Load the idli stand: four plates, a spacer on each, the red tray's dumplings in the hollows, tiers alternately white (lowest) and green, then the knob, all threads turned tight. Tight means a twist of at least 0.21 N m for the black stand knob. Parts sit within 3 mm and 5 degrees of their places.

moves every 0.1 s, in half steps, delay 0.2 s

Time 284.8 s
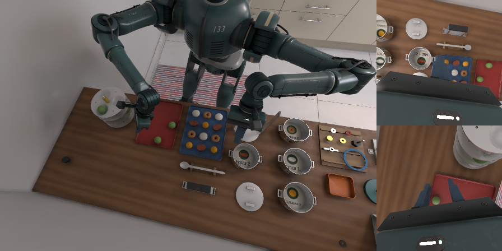C566 R434673324451586487475500597042e420604391 L534648297484587453405500532000e616610335

R541556480498476499500
R526540488498484499500
R512520495500492500500
hold
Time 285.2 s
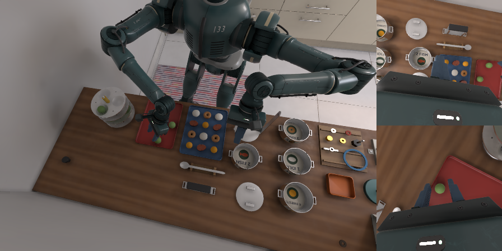C566 R447687319456586475451500587042e425611385 L534648297484587453405500532000e616610335

hold
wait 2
R500512500
R499528502
R497544500
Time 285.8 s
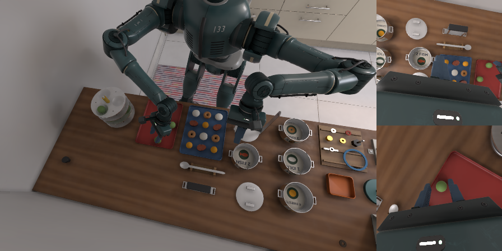C566 R448689318457586474448500585042e425613385 L534648297484587453405500532000e616610335

R498548499
R500542500500500497500
R500530500
R499516502
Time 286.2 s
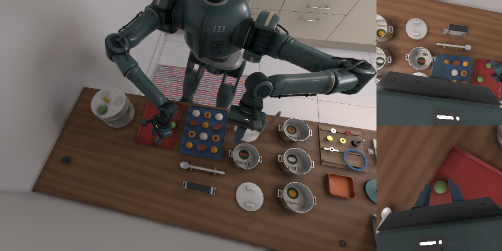C566 R448697318457586474448500585042e426617383 L534648297484587453405500532000e616610335

hold
hold
R500500500500500500489
hold
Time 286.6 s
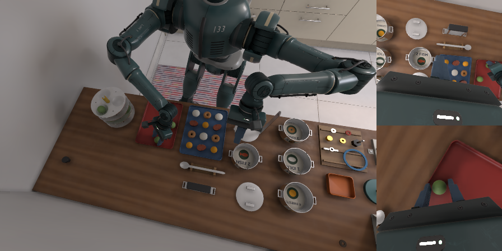C566 R448701318458587474448501585042e426620383 L534648297484587453405500532000e616610335

hold
hold
R500496500
R500480500500500500496
R500458500
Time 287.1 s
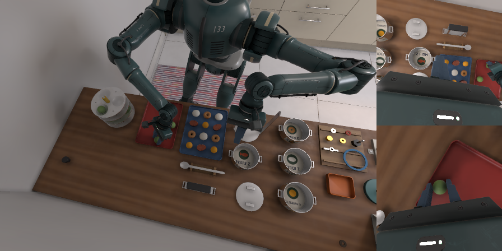C566 R448701318458587474448501585034e426620383 L534648297484587453405500532000e616610335

R501432508e492452512
R497414521
R496410541500498500500
R494414561
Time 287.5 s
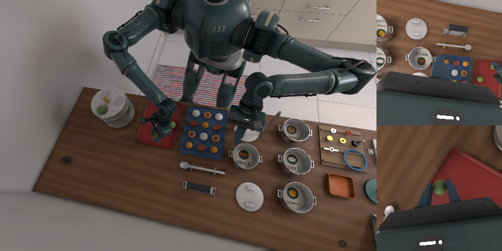C566 R448691319458587473447501585034e425614385 L534648297484587453405500532000e616610335

R492418570502498501500
R489422573502498501500
R480428578500498500500
R467438580501496498500e454460580
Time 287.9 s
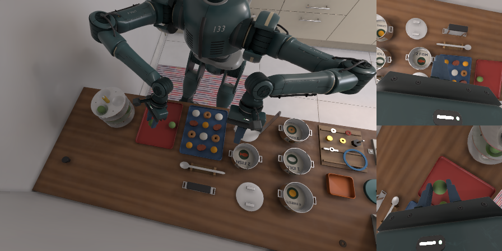C566 R446673332458587473446501584034e418602394 L534648297484587453405500532000e616610335

R452452583e449468591
R440466580502496501500
R428482576502496501500
R420492570500494500500
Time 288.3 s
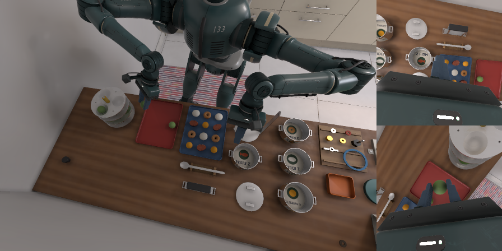C566 R439660349459587472444501583034e408594411 L534648297484587453405500532000e616610335

R412496564
R407494554500496500500e464534614
R402492542502496501500e474536605
R399488531500496503500e484538595
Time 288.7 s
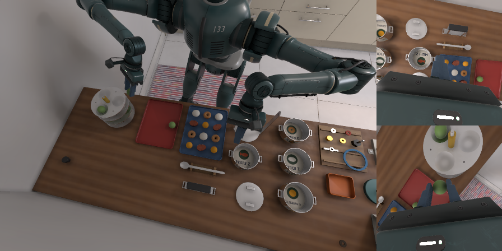C566 R421658363461587470441501581034e396598434 L534648297484587453405500532000e616610335

R398486519500496503500e490536579
R408486507e495528551
R428488500500498500500e498518533
R453492499500498500500
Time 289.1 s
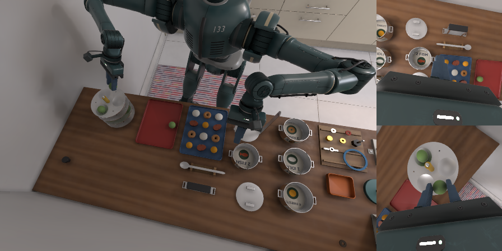C566 R401656369461587469438500579034e393605454 L534648297484587453405500532000e616610335

R476496500
R493498499
hold
R500500500
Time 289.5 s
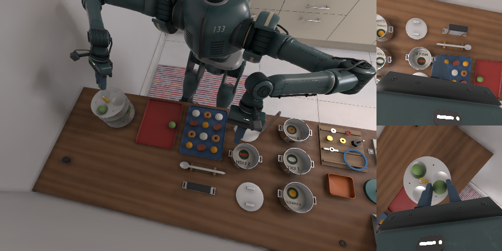C566 R392654369462587469437500578034e392608459 L534648297484587453405500532000e616610335

R498502499
R494512495
R488526489
R483538485499500502500
R483544485
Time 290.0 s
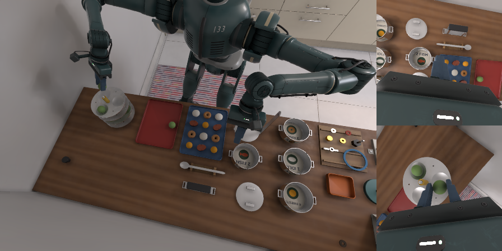C566 R391656368462587469437500578034e392608459 L534648297484587453405500532000e616610335

R488538489
R495530496500498500510
R500516500500498500506
hold
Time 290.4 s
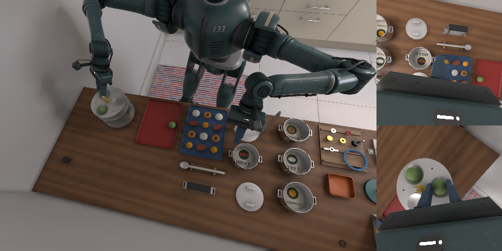C566 R388664366461587468437500578034e392611457 L534648297484587453405500532000e616610335

hold
R500498500
R500480500
R507460501
R530448508e506476500
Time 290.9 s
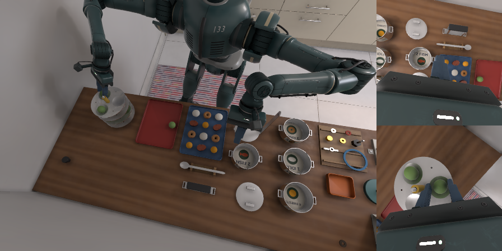C566 R388666366461587468437500577040e392611457 L534648297484587453405500532000e616610335

R557452510500502500503
R580480493500504500500
R592518471501504498500
R597534460501504498500
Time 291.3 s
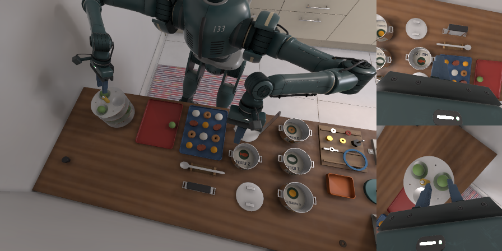C566 R394656367461586468437500578042e392607457 L534648297484587453405500532000e616610335

R601532458500506500500e520466395
R604528458500506500500e531466389
R602528456e539476385
R602528456501504498500e545486388
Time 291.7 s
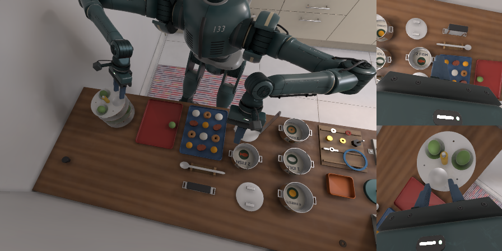C566 R414661360460586470440500580043e394601439 L534648297484587453405500532000e616610335

R601528458501506498500e552494389
R598530458500506500500e560500395
R597536460498504499500e566508401
R595546461498504499500
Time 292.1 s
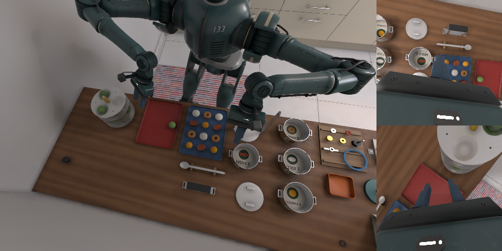C566 R435667351458587472443499582043e404597414 L534648297484587453405500532000e616610335

R588556463500504500500
R576566468500504500500
R563570473
R543560482
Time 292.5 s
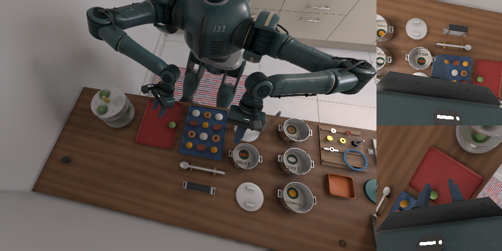C566 R455676342457586473446500584043e418601394 L534648297484587453405500532000e616610335

R526542488
R512522495501502498500
hold
hold
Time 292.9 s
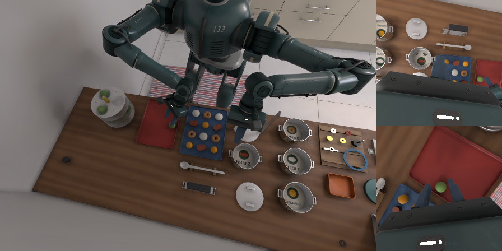C566 R465688338457586473447500585043e428609384 L534648297484587453405500532000e616610335

hold
hold
R498512499
R498528499497500500500
R498542499e502518494
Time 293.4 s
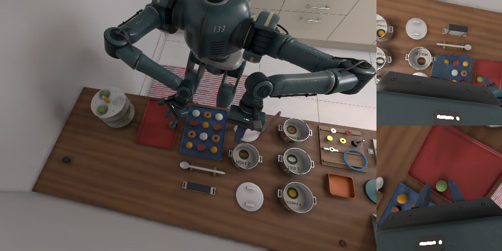C566 R466689338457587474448500585043e428610383 L534648297484587453405500532000e616610335

R497546500500498500500e507522492
R497542500e507524492
R500532500e505520494
R500516500
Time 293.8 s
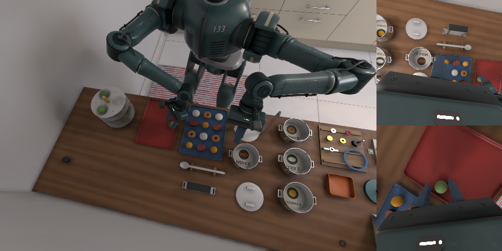C566 R465697338457586473447500585043e429614382 L534648297484587453405500532000e616610335

hold
hold
R500498500500500500488
hold
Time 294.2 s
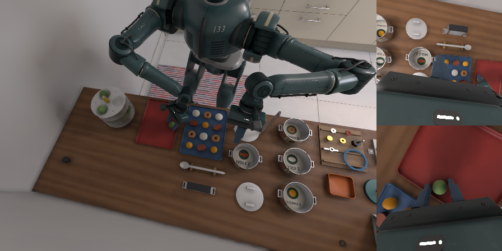C566 R465701338457586473447500585043e429617381 L534648297484587453405500532000e616610335

hold
hold
R498498499
R498482499500500500496
R500460500
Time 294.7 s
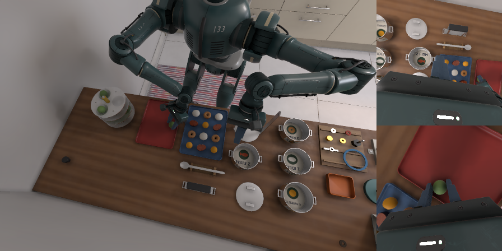C566 R465701338457586473447500585034e429617382 L534648297484587453405500532000e616610335

R495432503
R486414507
R472404510
R459406517500500500500e459438549
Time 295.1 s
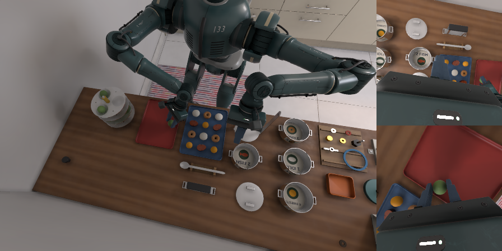C566 R465693338457586473447500585034e428612383 L534648297484587453405500532000e616610335

R449408519
R442412521
R434422524
R424434529
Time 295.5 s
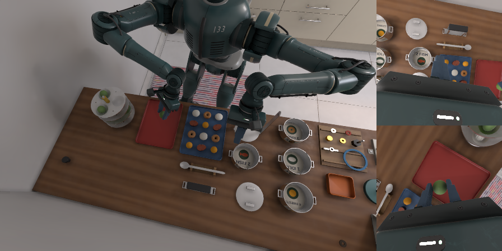C566 R457673341458586473447501585034e420600393 L534648297484587453405500532000e616610335

R413456533
R406476535e443498586
R402488536e446508589
R400490538e451514593
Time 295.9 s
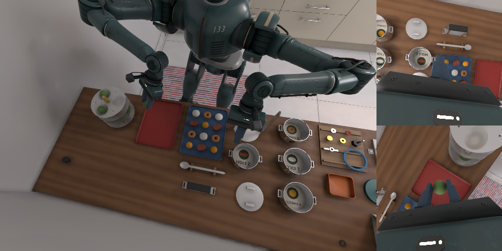C566 R441659347458587473447500585034e408595409 L534648297484587453405500532000e616610335

R405490536e460518588
R411486531e468518581
R436488524499500502500e480514559
R457490516
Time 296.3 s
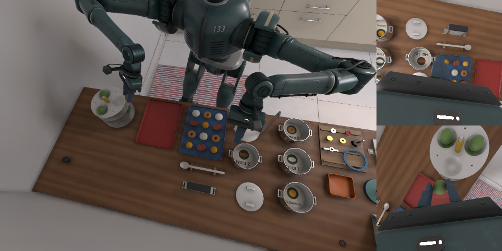C566 R421657355458587473447500585034e398597429 L534648297484587453405500532000e616610335

R479494508
R492498503
hold
hold
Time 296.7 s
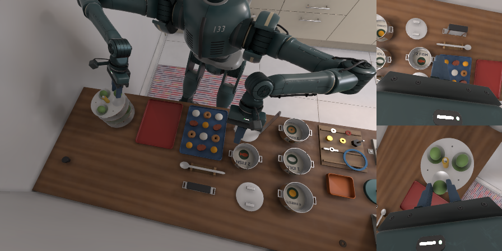C566 R411655359458586473447501585034e395600438 L534648297484587453405500532000e616610335

R492512493
R485524490
R479536487501502498500
R479540487
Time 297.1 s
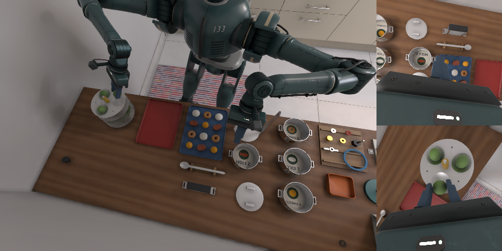C566 R409657358457586473447500585034e395600438 L534648297484587453405500532000e616610335

R488538492
R495530496500500500510
R500516500500500500508
hold
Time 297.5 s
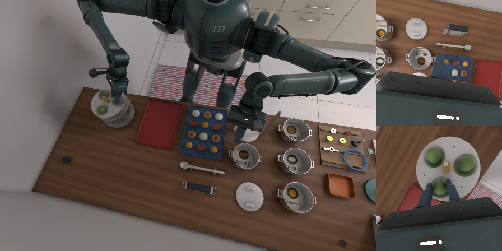C566 R406664356458587474448500585034e394604436 L534648297484587453405500532000e616610335

hold
R500498500
R500484500
R502464501
R511444512500496500500e507472517
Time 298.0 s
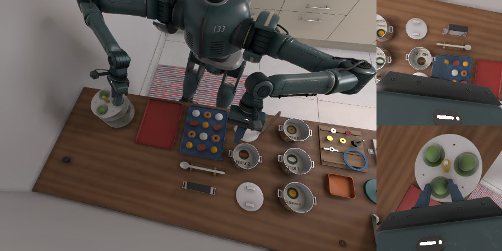C566 R406666356458587474448500585042e394604436 L534648297484587453405500532000e616610335

R514432520503492497506e505472528
R483436525507480492500
R444450525511466488500
R419460525513458485500
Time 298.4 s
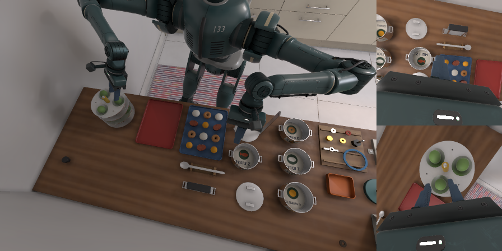C566 R408655358459587473445500584042e395600439 L534648297484587453405500532000e616610335

R416462522513456485500
R421466521515458489500
R429472520515464492500
R446480516511472494500
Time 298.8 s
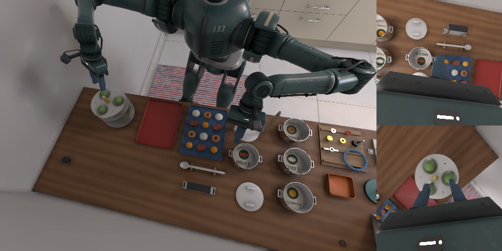C566 R394645363476593473425500566048e393604452 L534648297484587453405500532000e616610335

R464486511508480497500
R482492505
hold
R500500500500500500500
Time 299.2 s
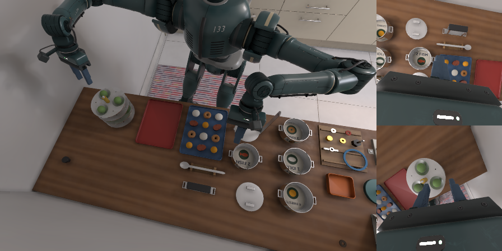C566 R382641367487596477413500549048e393605453 L534648297484587453405500532000e616610335

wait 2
B500499500
B506496506
B517489516
B530482527
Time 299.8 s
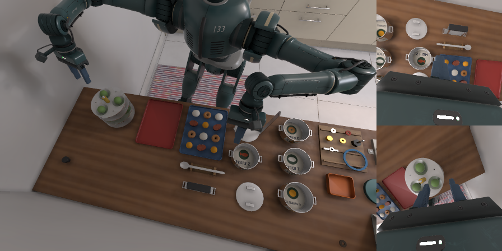C566 R381640367488597477412500548048e392605453 L534648297484587453405500532000e616610335

B540475536
B548471542
B551469546
B551470546
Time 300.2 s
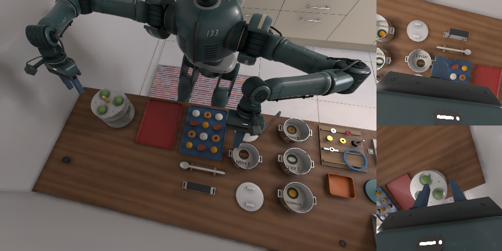C566 R375640351489597476409500541048e380605438 L532648292487587451403500525000e612610335

B548472543
B541476537
B531481529
B519488518
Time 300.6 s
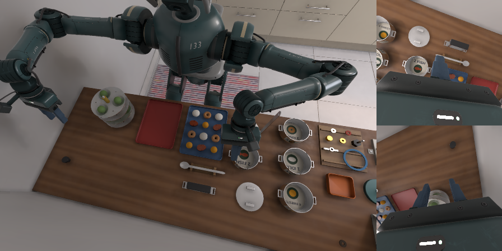C566 R366641319493597475404500529048e360605405 L530648281494587450401500512000e603610335

R503496503
hold
hold
hold
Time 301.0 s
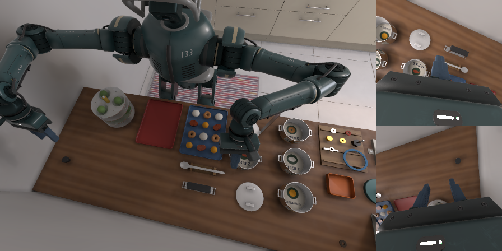C566 R364641303494597475403500523048e352605389 L529648275497587450400500506000e599610334

hold
hold
hold
R484510500503492500500
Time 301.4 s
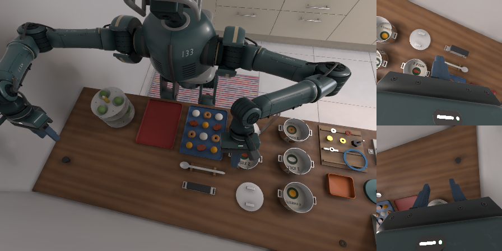C566 R364640304494597475403500523048e353605390 L530648276497587450400500506000e599610334

R463522500508482499500
R439534500514472499500
R422544501520462499500
R411552502521458500500
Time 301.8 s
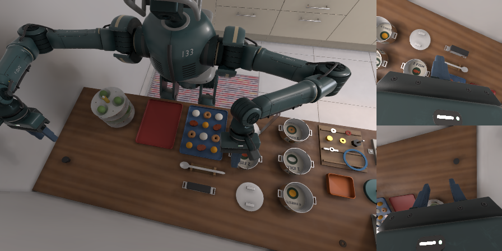C566 R359643304497598478401500515048e352606390 L530648276497587450400500506000e599610334

R411558502520456502500
R419568501517460505500
R432582499516468506500
R453594499510478506500
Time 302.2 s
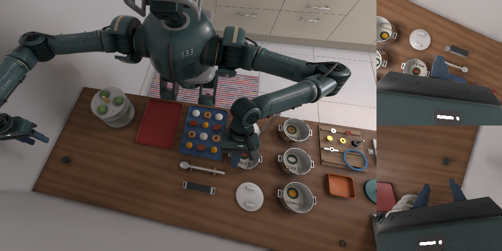C566 R341654304502600493401501485048e353609383 L530648276497587450400500506000e599610334

R476600500505488504500
R490602502e497528495
R497596500
R501574498
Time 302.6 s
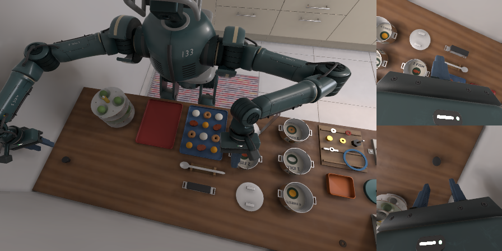C566 R333674304500600500404500471048e354615377 L530648276497587450400500506000e599610334

R501548498
R500522500
hold
R500500500
